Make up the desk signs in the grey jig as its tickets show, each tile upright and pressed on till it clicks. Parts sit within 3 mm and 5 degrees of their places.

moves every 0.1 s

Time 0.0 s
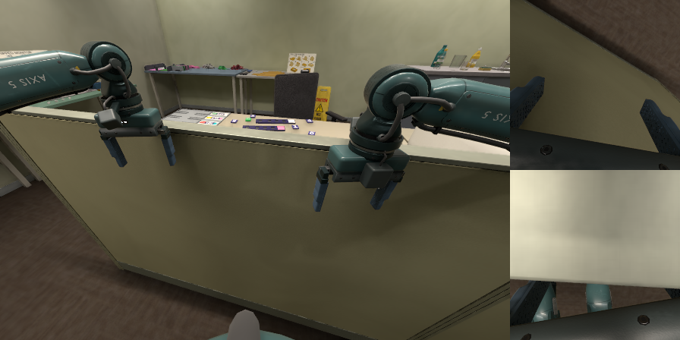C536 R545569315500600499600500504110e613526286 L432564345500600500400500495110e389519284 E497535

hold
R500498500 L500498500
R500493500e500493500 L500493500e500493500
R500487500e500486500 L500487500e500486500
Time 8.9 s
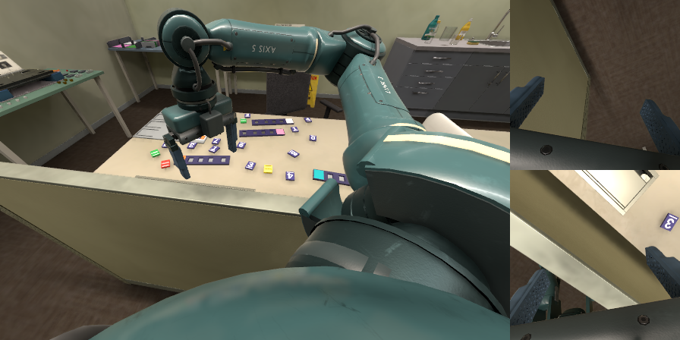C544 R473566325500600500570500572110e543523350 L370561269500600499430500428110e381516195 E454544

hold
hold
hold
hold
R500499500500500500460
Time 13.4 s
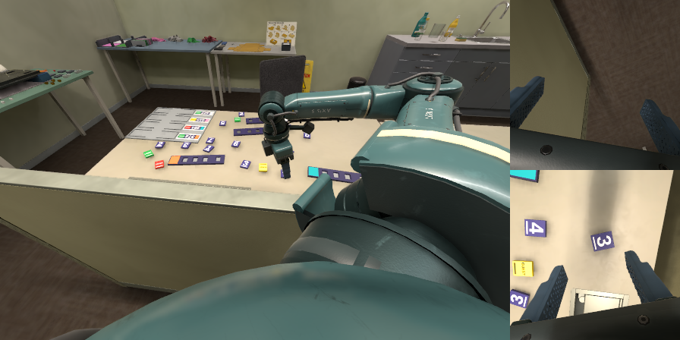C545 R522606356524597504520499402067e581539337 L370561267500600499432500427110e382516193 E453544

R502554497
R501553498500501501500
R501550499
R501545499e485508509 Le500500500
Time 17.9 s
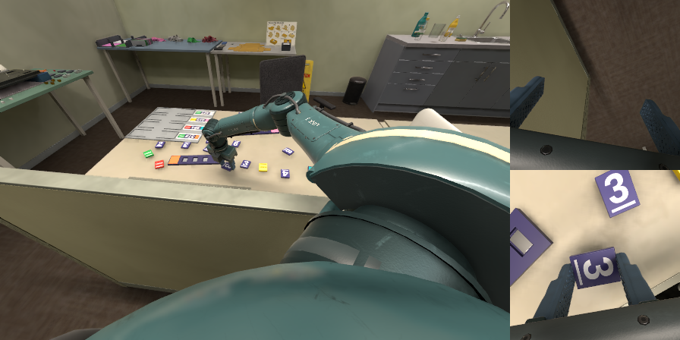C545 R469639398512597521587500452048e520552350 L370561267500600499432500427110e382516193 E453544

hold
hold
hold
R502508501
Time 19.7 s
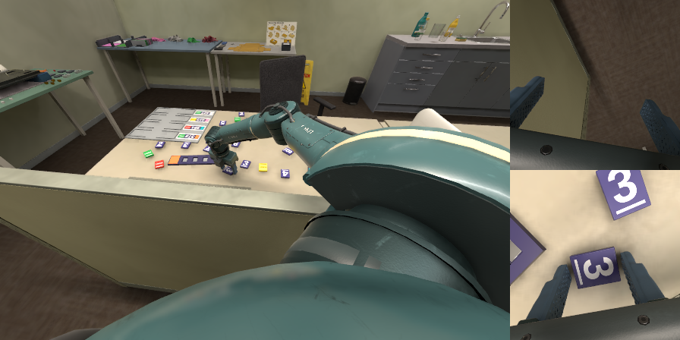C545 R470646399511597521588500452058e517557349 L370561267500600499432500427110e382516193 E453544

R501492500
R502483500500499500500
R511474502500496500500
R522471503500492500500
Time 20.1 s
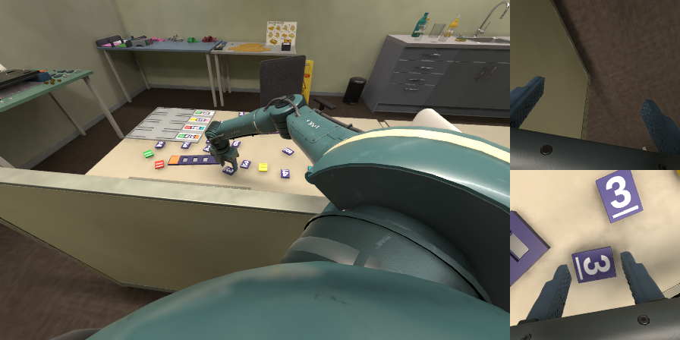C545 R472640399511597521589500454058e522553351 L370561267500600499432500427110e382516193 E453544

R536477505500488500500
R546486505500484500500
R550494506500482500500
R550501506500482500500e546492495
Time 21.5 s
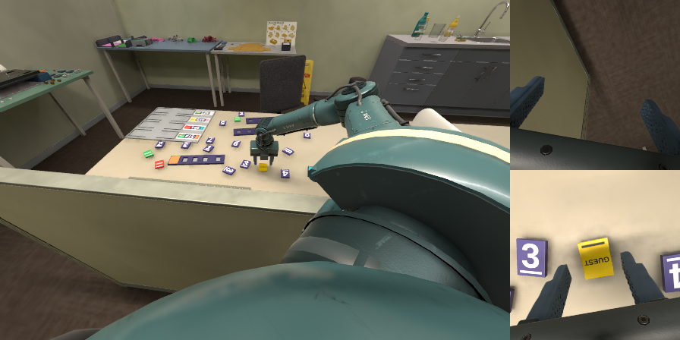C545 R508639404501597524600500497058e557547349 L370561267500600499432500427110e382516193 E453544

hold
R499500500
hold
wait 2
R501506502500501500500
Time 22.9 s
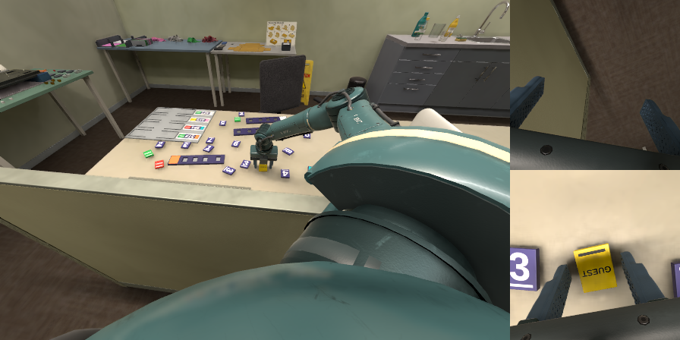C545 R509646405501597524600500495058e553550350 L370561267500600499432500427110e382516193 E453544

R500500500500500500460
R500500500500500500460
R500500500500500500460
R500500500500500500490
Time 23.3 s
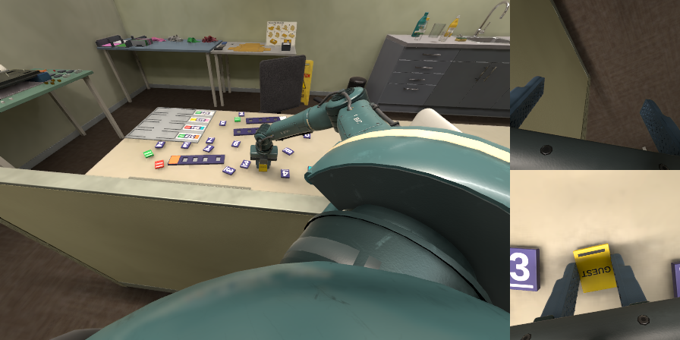C545 R508646405501597524600500495037e553550350 L370561267500600499432500427110e382516193 E453544

R500500500500500500490
R500499500500500500490
R500492500
R500483502500501500500
R500476508500502500500
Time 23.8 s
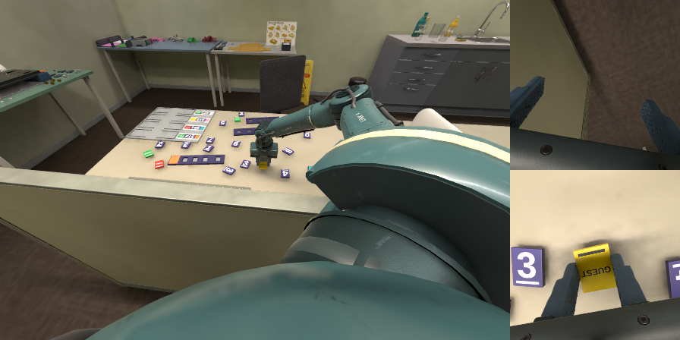C545 R509641406501597524600500494037e554548350 L370561267500600499432500427110e382516193 E453544

R499476513500504500500
R499490514500504500500
R499506510500503500500
R499509505
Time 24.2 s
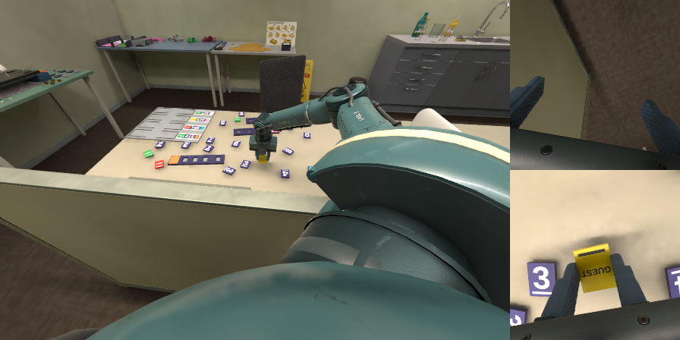C545 R508639410503597524599500489037e552548350 L370561267500600499432500427110e382516193 E453544

hold
R499500500
hold
R500502500
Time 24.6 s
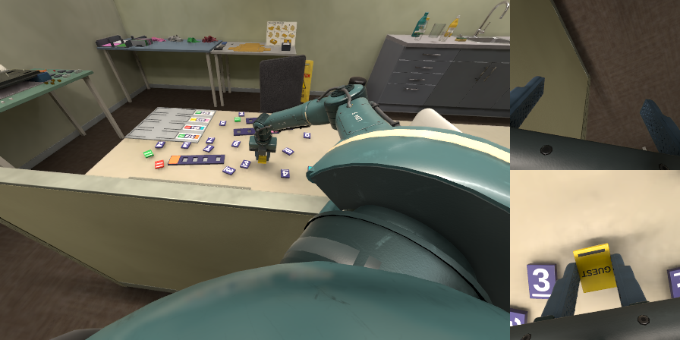C545 R508639411502597524599500489037e551548350 L370561267500600499432500427110e382516193 E453544

R501508502
R500515504
R500516503
R500513502
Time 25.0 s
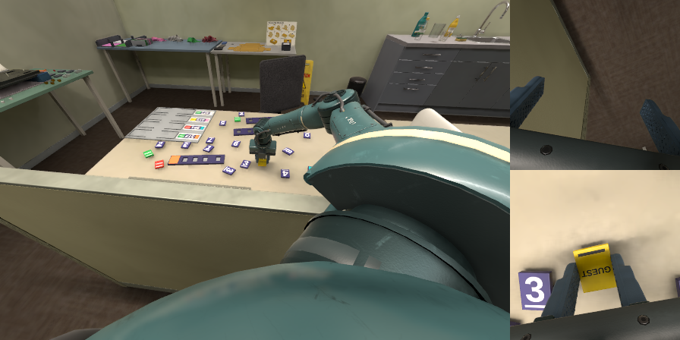C545 R508645412503597524599500489037e549551351 L370561267500600499432500427110e382516193 E453544

R500509501
R500507500
hold
hold
hold
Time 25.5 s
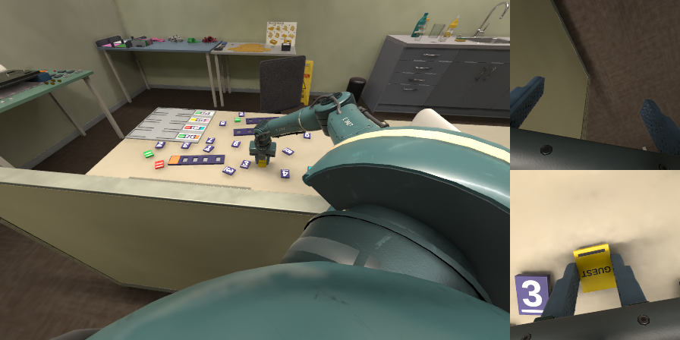C545 R508646412502597524599500489037e547553351 L370561267500600500432500427110e382516194 E453544

R500502500
R500501500500500500510
R500500500
hold
hold
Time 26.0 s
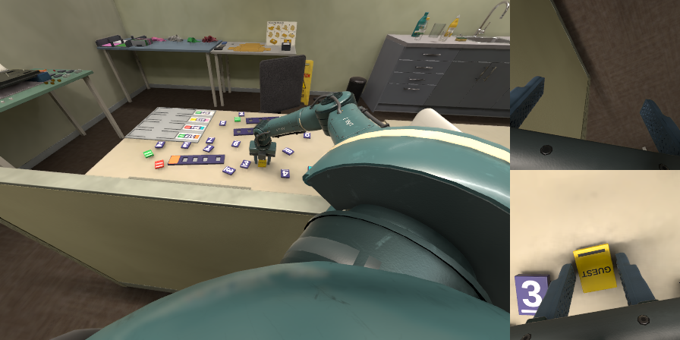C545 R508646412503597524599500489047e547552351 L370561267500600499432500427110e382516193 E453544

R500498500
R500493500
R501486499501500500500
R505478496502499500500
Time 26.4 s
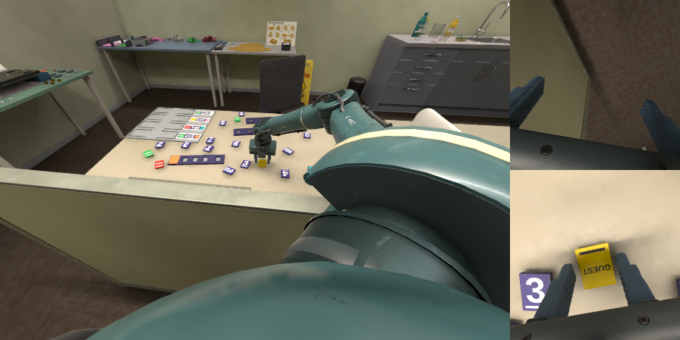C545 R508643412502597525599500489047e549551350 L370561267500600499432500427110e382516193 E453544

R512472492503499500510e525481497
R522476484505499499500
R530484476507499499500
R536493472507499500500
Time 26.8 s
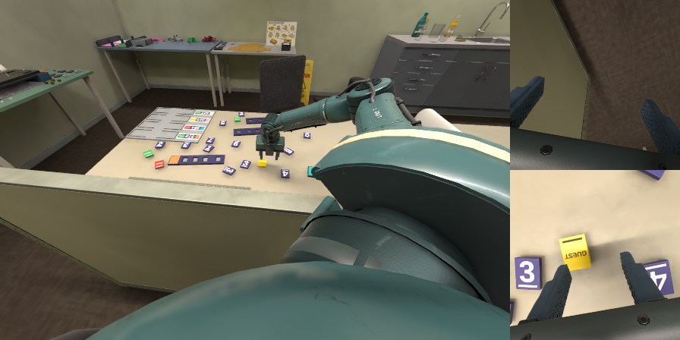C545 R517634405503595532600500491057e565544346 L370561267500600499432500427110e382516193 E453544

R536500472507499500500
R531506475507499499500
R525510479506499499500
R517513487504499499500
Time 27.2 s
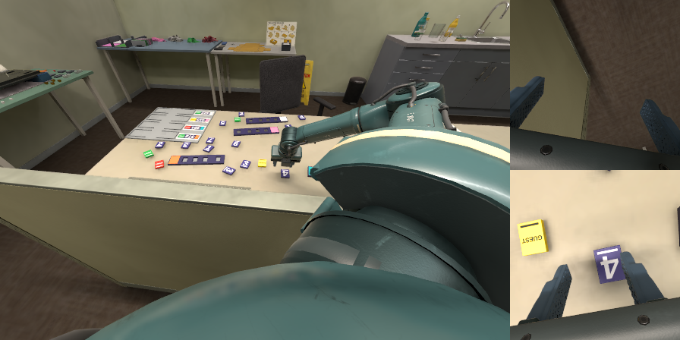C545 R529634396503591541600500492057e580543338 L370561267500600499432500427110e382516193 E453544

R509514494
R504509497
R501503499
hold
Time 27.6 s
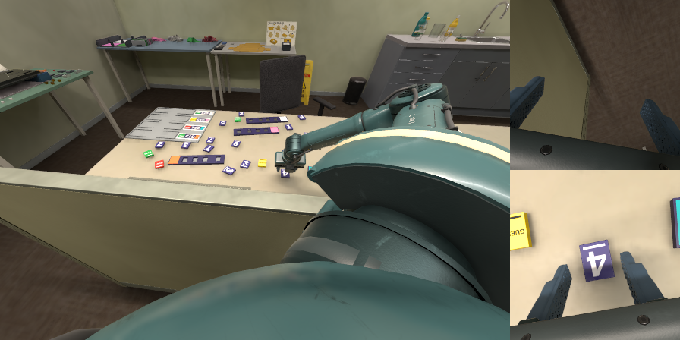C545 R533639393503590544600500493057e581543337 L370561267500600499432500427110e382516193 E453544

hold
R501507504500501500500
R501514507
R500515506500501500500
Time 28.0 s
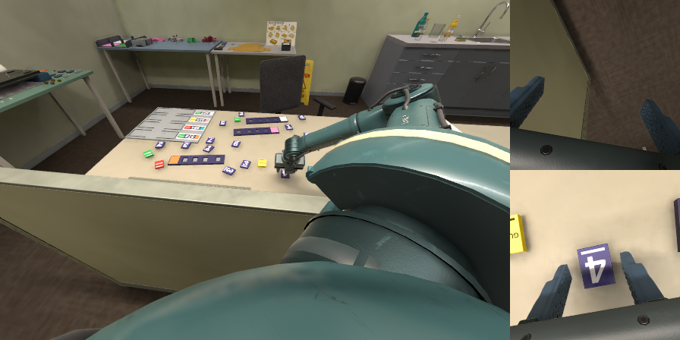C545 R533642394504590544600500492057e579544339 L370561267500600499432500427110e382516193 E453544

R500512504
R500508501
R500505500
hold
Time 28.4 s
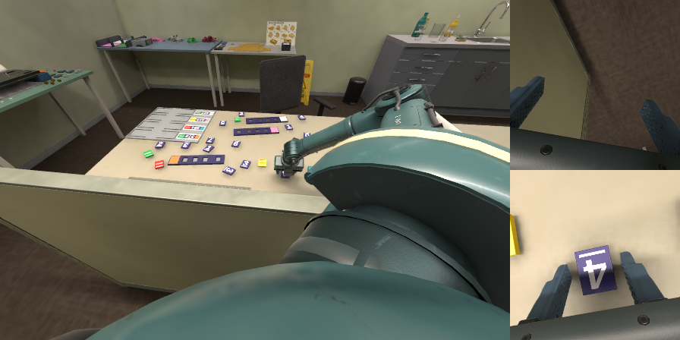C545 R533646395504590544600500491057e576545340 L370561267500600499432500427110e382516193 E453544

R500501500
R500500500500500500460
R500500500500500500460
R500500500500500500460
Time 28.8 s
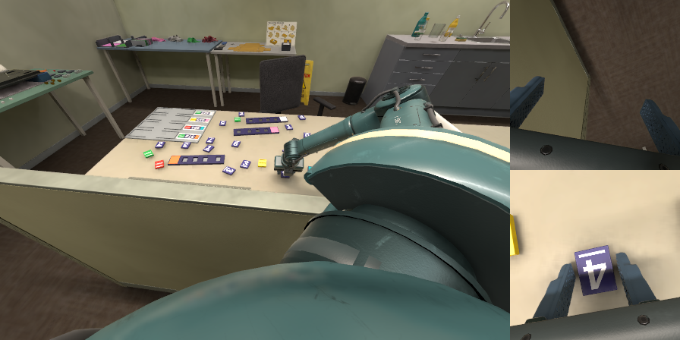C545 R533646395504590544600500491044e576545340 L370561267500600499432500427110e382516193 E453544

R500500500500500500460
R500500500500500500461
hold
R500499500
R500492500
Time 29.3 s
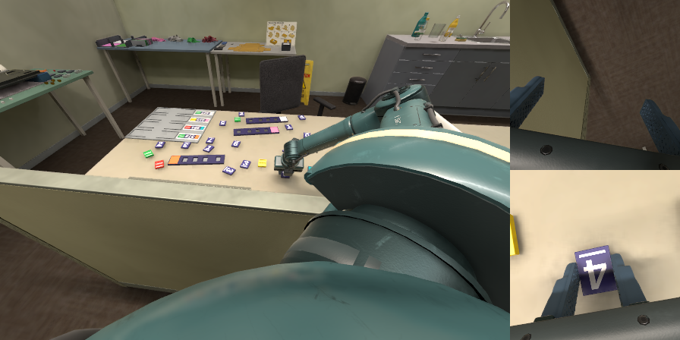C545 R533646395504590544600500491037e576545340 L370561267500600499432500427110e382516193 E453544

R499484502
R496476509
R492472519
R487477531500501500500
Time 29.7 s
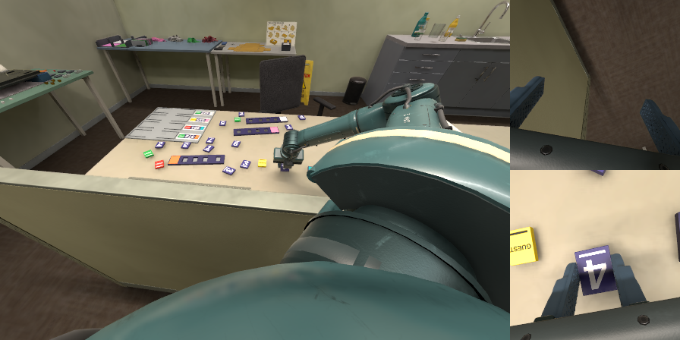C545 R532636399504590544600500491037e578544339 L370561267500600499432500427110e382516193 E453544

R482486541
R480494546e462501522
R480500546
R481505543501501500500
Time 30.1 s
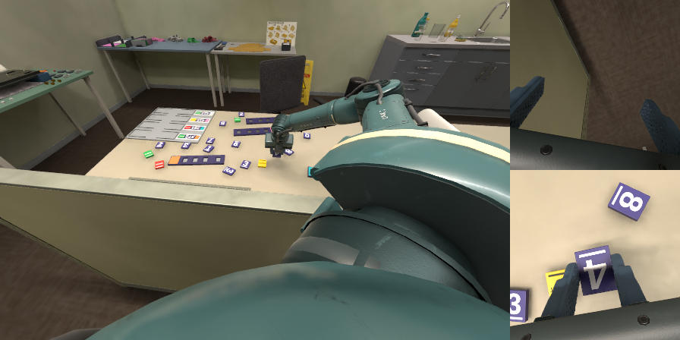C545 R523633418504590543600500490037e564545347 L370561267500600500432500427110e382516193 E453544

R484511536
R490514524
R496514512
R499509504
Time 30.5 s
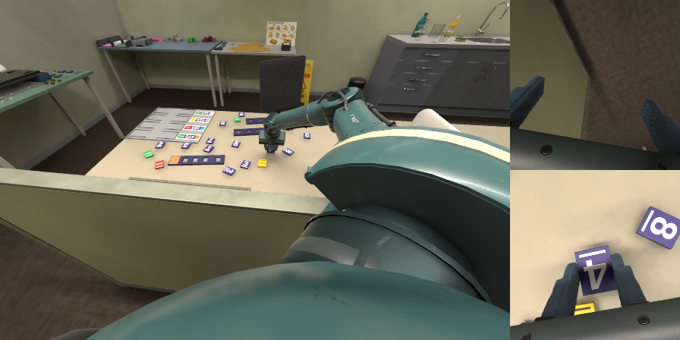C545 R518639429505590543599500489037e550550350 L370561267500600499432500427110e382516193 E453544

hold
hold
R500500500
R500502501
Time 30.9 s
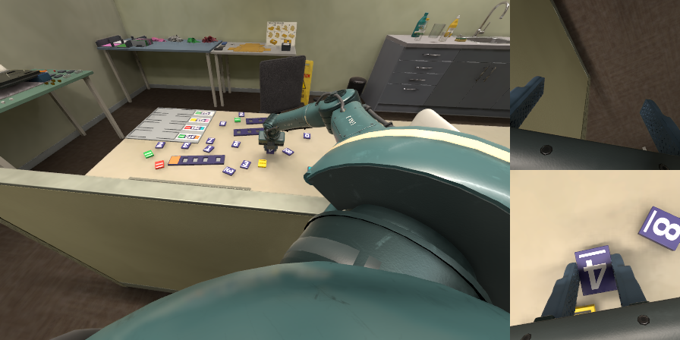C545 R518639429505590544599500489037e549551350 L370561267500600499432500427110e382516193 E453544

R500508504
R501514506
R501516505
R501514503
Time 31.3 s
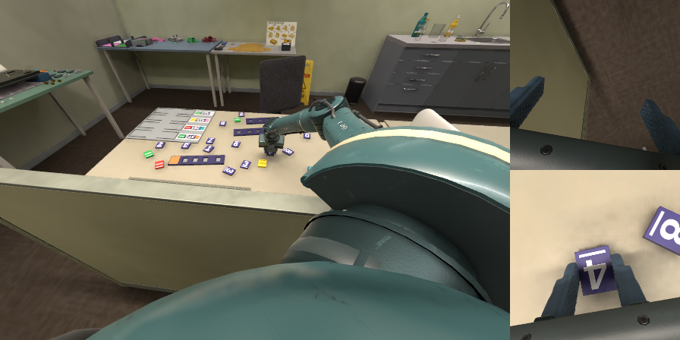C545 R519644431505590543599500489037e545555350 L370561267500600499432500427110e382516193 E453544

R500510502
R500507501
hold
hold
hold
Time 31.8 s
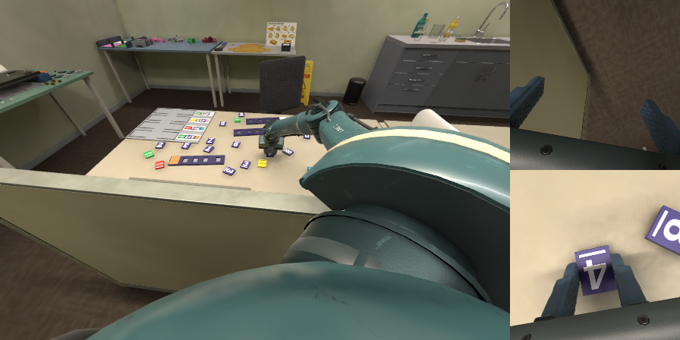C545 R519646432505590544599500489037e543558351 L370561267500600500432500427110e382516194 E453544

R500503500
R500501500500500500510
R500500500
hold
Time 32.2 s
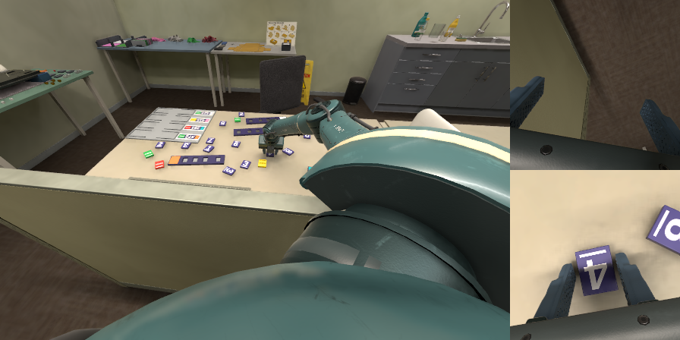C545 R519647432505590544599500489047e543557350 L370561267500600499432500427110e382516193 E453544

hold
R500498500
R500491500
R502482500499501500500
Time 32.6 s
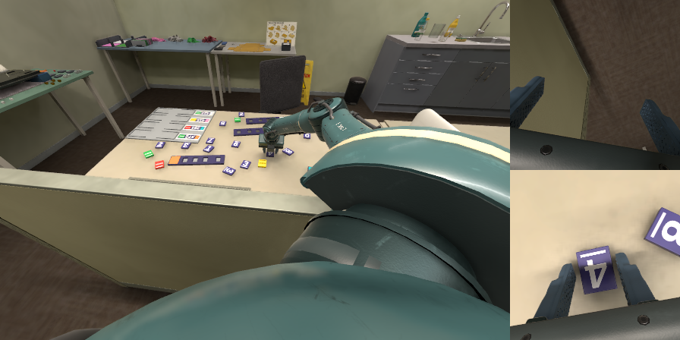C545 R519644432505590544599500489047e544556350 L370561267500600499432500427110e382516193 E453544

R511474499498506501500
R520471498497511501534
R528478497496515501500
R532488495496518501500
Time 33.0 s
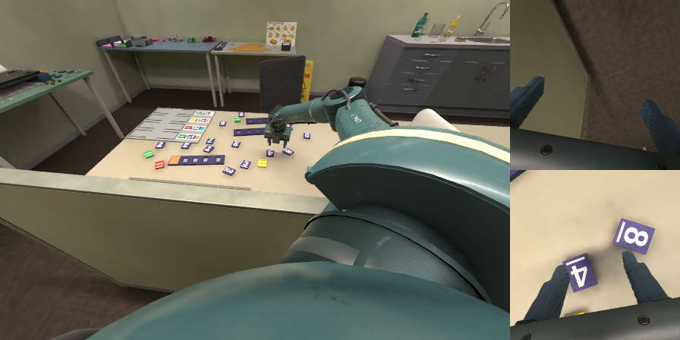C545 R528634431511592538596501471066e551549350 L370561267500600499432500427110e382516193 E453544

R534496494495519501500
R533499493495519502500
R533501491495519502500
R533500490496518502500
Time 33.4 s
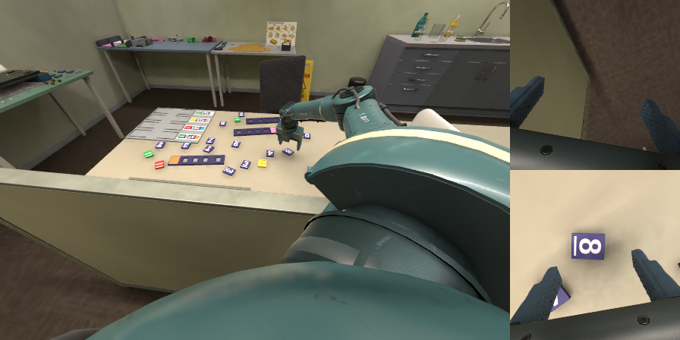C545 R543633427517595527584500445081e556549349 L370561267500600499432500427110e382516193 E453544

R532500490496518503500
R531501489496519503500
R530501487496519503500
R530500486496518504500
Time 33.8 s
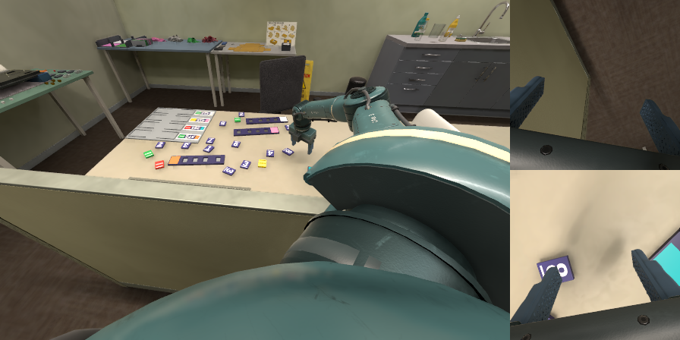C545 R556633422519597516565500424081e562548347 L370561267500600499432500427110e382516193 E453544

R529500485497518504500
R529500484497519504500
R528500483497519505500
R528500482498519505500
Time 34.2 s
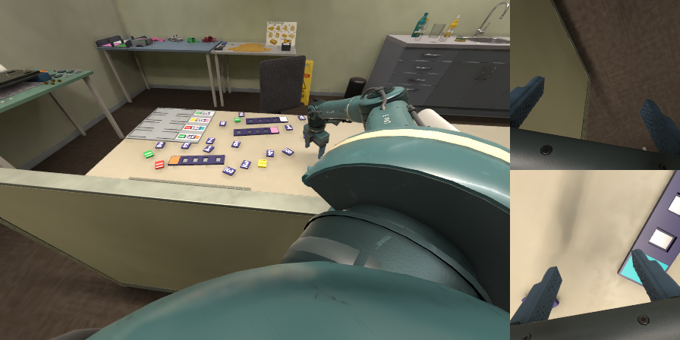C545 R569633415515599507541501409081e569547344 L370561267500600499432500427110e382516193 E453544

R528500481498518504500
R527500480498518505500
R526500479498519505500
R526500478499519505500
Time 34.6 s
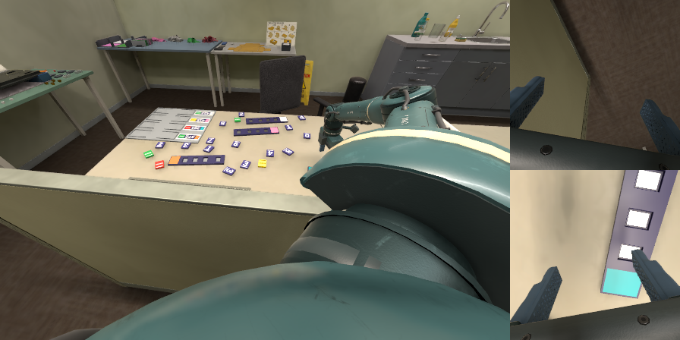C545 R580633406509600501514500401081e578545339 L370561267500600499432500427110e382516193 E453544

R525501477500518505500
R525503476500518505500
R523509476500517505500
R520515478500516504500e511498489
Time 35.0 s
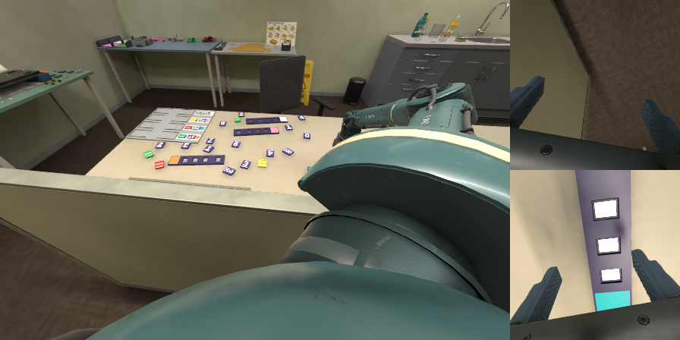C545 R591636396502600500487501401081e587541332 L370561267500600499432500427110e382516193 E453544

R514518485500511503500e503502496
R507518492500505502500e497505503
R502512497
hold
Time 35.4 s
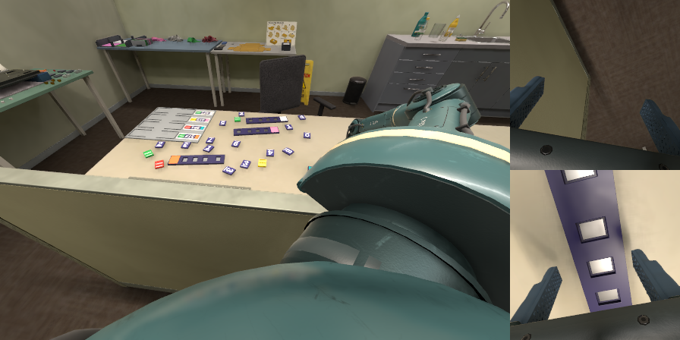C545 R594641392500600500480500402081e587542332 L370561267500600499432500427110e382516193 E453544

hold
hold
R497506499500501500500
R495512498
R496514498
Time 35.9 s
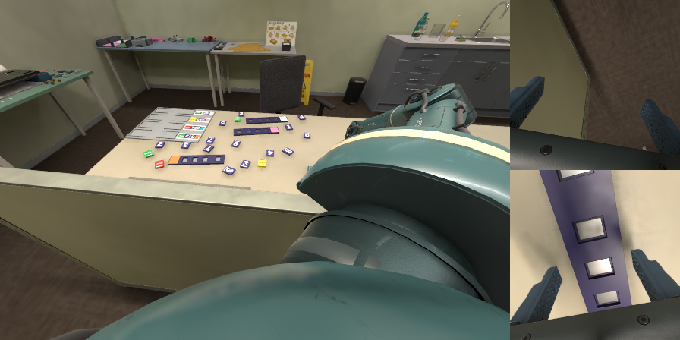C545 R592644392500600500479500402081e586543333 L370561267500600499432500427110e382516193 E453544

R498512499
R500508499
R500505499
hold
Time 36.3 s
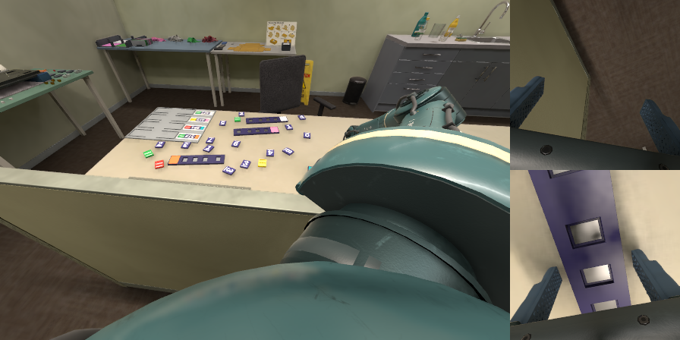C545 R592647392500600500479500402081e584544335 L370561267500600499432500427110e382516193 E453544

R500501500
R500500500499500500460
R500500500499500500460
R500500500500500500460
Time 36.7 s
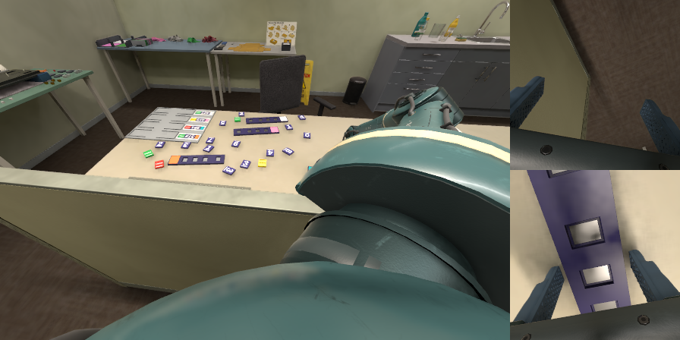C545 R592648392500600500479500402071e583545335 L370561267500600499432500427110e382516193 E453544

R500500500500500500460
R500500500500500500460
R500500500500500500490
R500499500500500500490
R500492501500500500490
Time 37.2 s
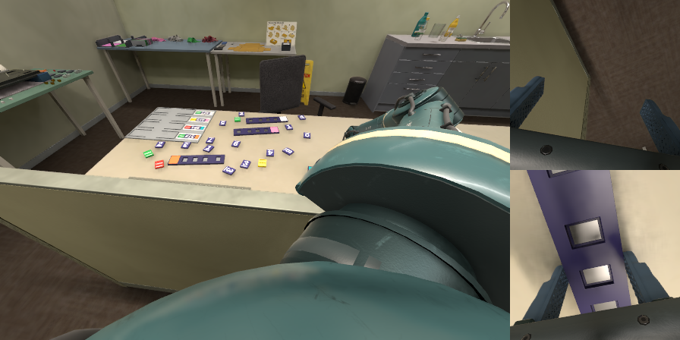C545 R592648392500600500479500402063e583545335 L370561267500600499432500427110e382516193 E453544

R499482502
R495470505500499500500
R491461510501497500500
R484459517501494500500
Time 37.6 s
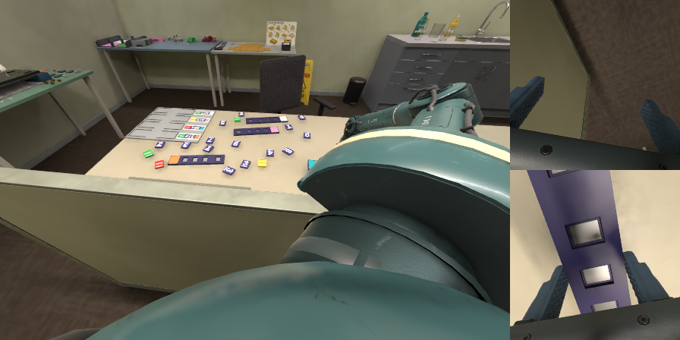C545 R590639393500600500480500402063e588541331 L370561267500600499432500427110e382516193 E453544

R478461523500492500500
R472465528500490500500
R469468530500488500500
R466471529500487500500
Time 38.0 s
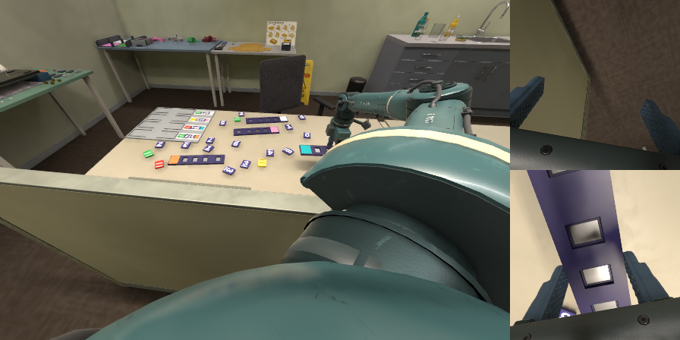C545 R579621405500600500496500400063e584541334 L370561267500600499432500427110e382516193 E453544

R464472527500486500500
R463472525500485500500e474499519
R462471522500484500500
R461469518501483500500
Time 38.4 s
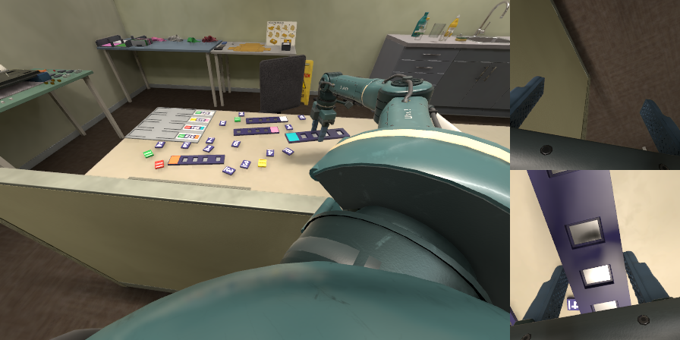C545 R563609416500600499518499402063e572542343 L370561267500600499432500427110e382516193 E453544

R460469512501483500500
R461468506500483500500
R462468500500482500500
R463467494500482500500
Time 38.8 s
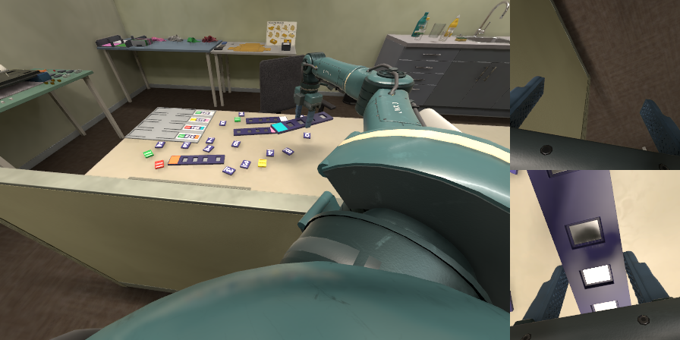C545 R546596419500600500544500410063e565539346 L370561267500600499432500427110e382516193 E453544

R465467487500482500500
R467468480500482501500
R470468475500482501500
R472469469500483500500
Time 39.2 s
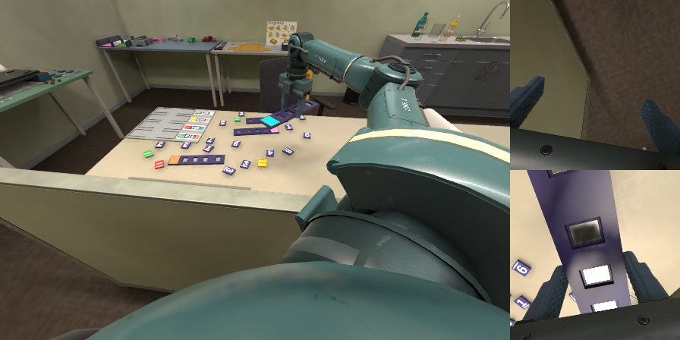C545 R533584413500600501564500423063e567536345 L370561267500600499432500427110e382516193 E453544

R473470465499484500500
R477472462499485500500
R479472460499485500500
R481472458499486500500
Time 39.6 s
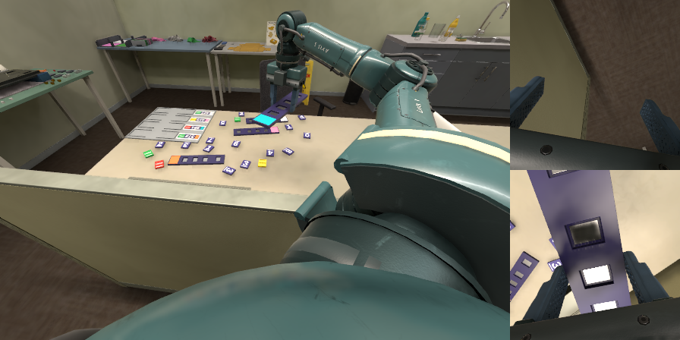C545 R521570395501600500583500444063e571535343 L370561267500600499432500427110e382516193 E453544

R483473458499488501500
R486475460499489501500
R489477464499490500500
R491482472500493500500
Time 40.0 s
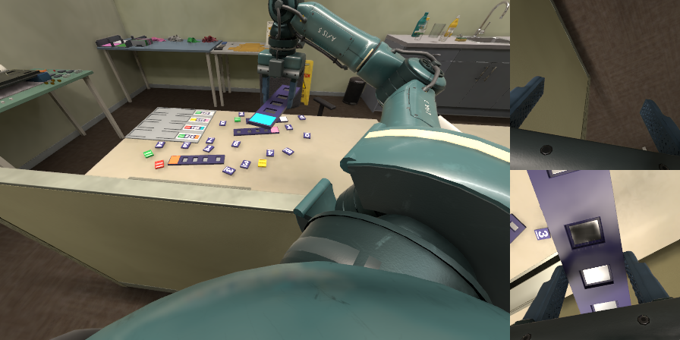C545 R515559378500600500591500459063e573534342 L370561267500600499432500427110e382516193 E453544

R494488481500496500500e502495498
R497494490499498500500
hold
hold
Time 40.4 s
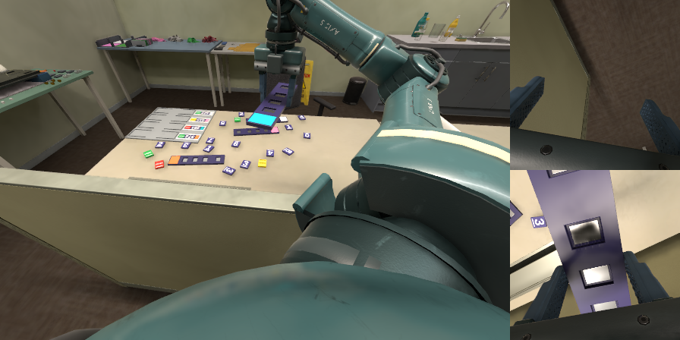C545 R513556373500600500593500463063e573533342 L370561267500600499432500427110e382516193 E453544

hold
E502500
E516499
E541498
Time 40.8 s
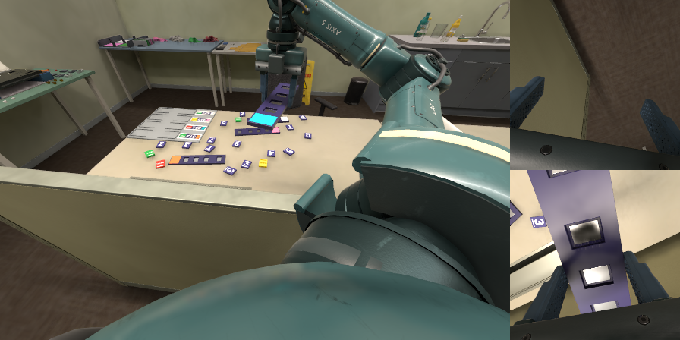C545 R514556373500600500593500462063e574533341 L370561268500600499431500428110e382516194 E454544

E574497
E606497
E631496
E646496
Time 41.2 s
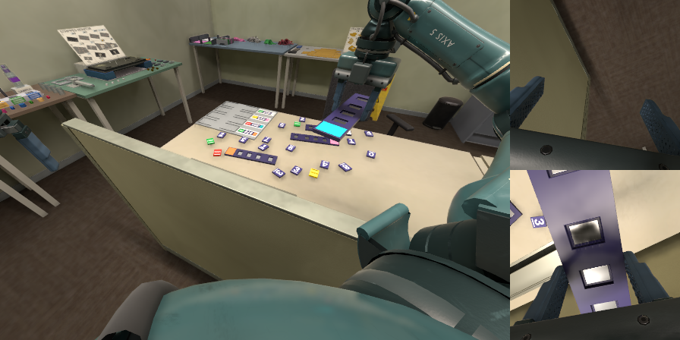C544 R559556360500600500576500435063e606533311 L389561307500600499411500454110e376516233 E472544

E650495
E643495
E625496
E598497
